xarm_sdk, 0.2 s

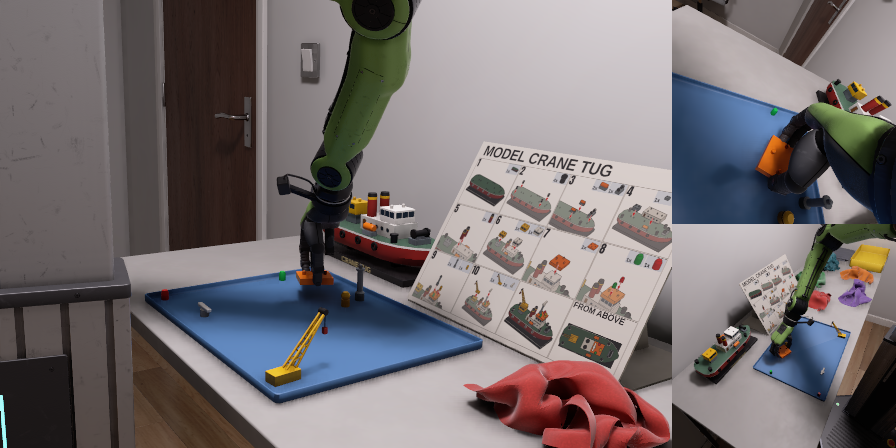R 196 -457 46, -6 2 -100, 98 -16 -6, 50, tips 15 13 124, 23 78 125, 6 78 125, -10 41 61. Base. Camera -940 -75 397, 92 -34 -22, -34 -94 2
arm.set_servo_cartesian([196.3, -457.4, 45.8, -176.7, -0.6, 80.6])
arm.set_gripper_position(445)
arm.move_thumb(14.8, 12.9, 124.2)
arm.move_index(23.3, 78.1, 125.4)
arm.move_middle(5.9, 78.1, 124.9)
arm.move_ring(-9.8, 40.6, 60.9)
base.move(0.0, 0.0, 0.0)

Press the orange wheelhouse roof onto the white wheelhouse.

arm.set_servo_cartesian([197.8, -455.9, 78.7, -170.2, 1.5, 79.9])
arm.set_gripper_position(314)
arm.move_thumb(17.0, 42.8, 118.0)
arm.move_index(21.9, 62.5, 123.0)
arm.move_middle(5.5, 64.6, 121.7)
arm.move_ring(-9.8, 41.1, 58.4)
